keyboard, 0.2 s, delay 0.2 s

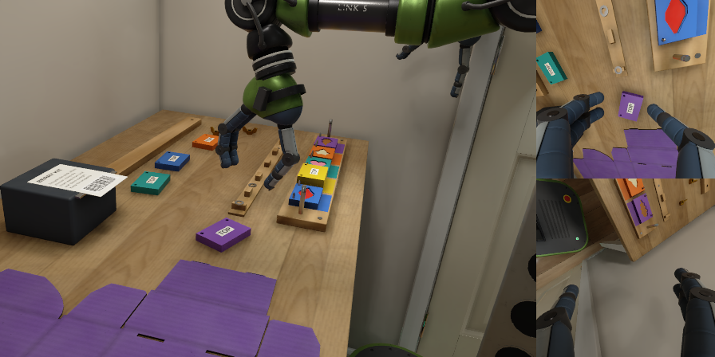R 382 166 1090, -33 91 24, -74 -41 54, 126, tips 0 -75 146, 12 74 147, -12 74 147. L -3 273 679, -22 98 2, 84 20 -51, 59, tips 0 39 146, 12 -37 147, -12 -37 146. Base. Camera 373, 4 39 92, 100 -9 0

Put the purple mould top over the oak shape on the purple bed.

L> a3 f14 s3 l3 x1
